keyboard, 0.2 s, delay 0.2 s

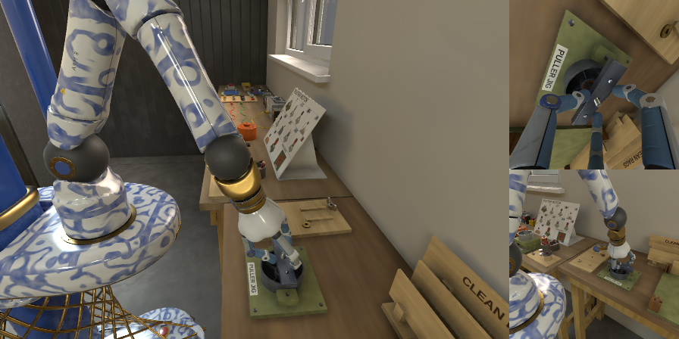R 54 406 390, 39 92 5, 92 -39 8, 44, tips 0 -15 145, 30 23 147, -29 23 147. Base. Camera 479, 0 46 89, 100 0 0

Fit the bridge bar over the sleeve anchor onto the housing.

> d1 r12 z11 thumb 0 -9 1 index 2 0 0 middle -3 0 0
